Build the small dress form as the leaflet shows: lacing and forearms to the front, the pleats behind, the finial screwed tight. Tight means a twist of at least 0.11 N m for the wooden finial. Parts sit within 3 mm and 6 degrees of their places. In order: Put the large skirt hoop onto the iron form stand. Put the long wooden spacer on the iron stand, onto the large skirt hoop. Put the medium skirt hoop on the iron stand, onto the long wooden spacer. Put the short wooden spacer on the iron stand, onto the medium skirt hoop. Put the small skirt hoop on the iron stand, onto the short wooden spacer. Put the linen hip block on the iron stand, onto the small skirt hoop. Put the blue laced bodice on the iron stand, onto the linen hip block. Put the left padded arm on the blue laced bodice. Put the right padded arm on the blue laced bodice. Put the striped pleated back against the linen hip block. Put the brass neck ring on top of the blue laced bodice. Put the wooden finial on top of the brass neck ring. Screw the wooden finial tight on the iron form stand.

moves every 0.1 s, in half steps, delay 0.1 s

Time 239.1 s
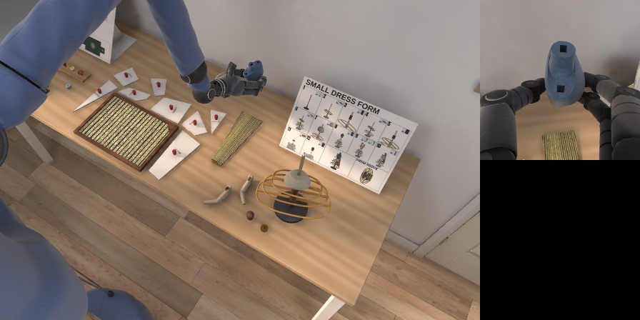C558 R512778512564542564572496431043t500470676i515539678m485531678e440623470

R554432426498512504500
R552432424498514504500
R548432422498516502500
R547432421498518502500
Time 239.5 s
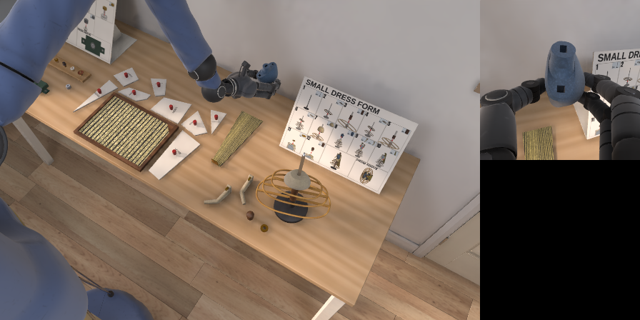C558 R524765497567546558567496426043t500470676i515539678m485531678e431613472

R543432421500520502500
R543432419500520500500
R541432417498522500500
R537434414498524502500
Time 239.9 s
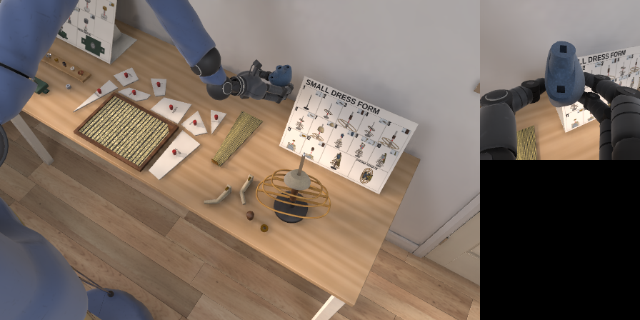C558 R533751481573547549557497418043t500470676i515539678m485531678e426605471

R533432416500526500500
R530436411500528500500e484476496
R530440409500530500500
R526444405498532500500
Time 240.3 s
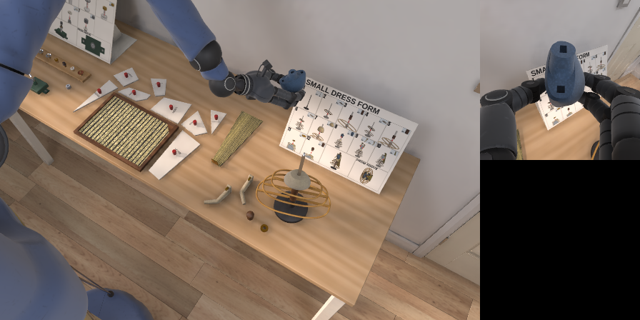C558 R540738463580548535542497409043t500470676i515539678m485531678e422597469

R523448404500532500500
R519452400500534502500
R517458397500536502500
R514466395499538504500
